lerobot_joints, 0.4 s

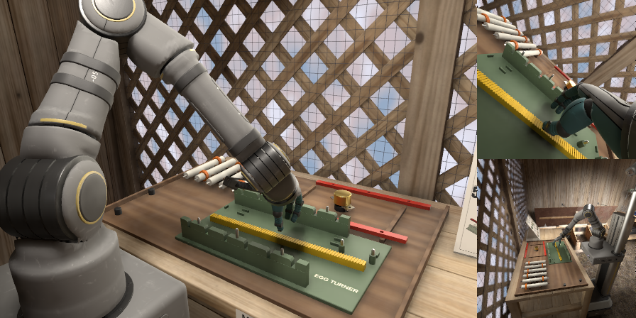R joints -29 34 -60 132 -67 -51 65, 449 -100 928, 13 13 -98, 99 3 14, 26, tips 13 20 105, 18 59 105, 3 58 105. Torso joints 592. Base. Camera -118 -438 1300, 74 59 -34, 61 -79 -4
{"j1.pos": -28.5, "j2.pos": 34.2, "j3.pos": -60.1, "j4.pos": 132.5, "j5.pos": -66.8, "j6.pos": -50.9, "j7.pos": 64.5, "grip.pos": 32, "thumb_x.pos": 12.6, "thumb_y.pos": 19.9, "thumb_z.pos": 104.6, "index_x.pos": 17.7, "index_y.pos": 58.5, "index_z.pos": 105.2, "middle_x.pos": 3.0, "middle_y.pos": 58.4, "middle_z.pos": 105.1, "t1.pos": 592.2, "forward.pos": 0.0, "left.pos": 0.0, "turn_left.pos": 0.0}

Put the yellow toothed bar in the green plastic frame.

{"j1.pos": -27.0, "j2.pos": 36.0, "j3.pos": -59.0, "j4.pos": 131.4, "j5.pos": -68.6, "j6.pos": -51.6, "j7.pos": 66.1, "grip.pos": 32, "thumb_x.pos": 12.4, "thumb_y.pos": 20.1, "thumb_z.pos": 104.6, "index_x.pos": 17.6, "index_y.pos": 58.6, "index_z.pos": 105.1, "middle_x.pos": 3.1, "middle_y.pos": 58.4, "middle_z.pos": 105.1, "t1.pos": 592.3, "forward.pos": 0.0, "left.pos": 0.1, "turn_left.pos": 0.0}
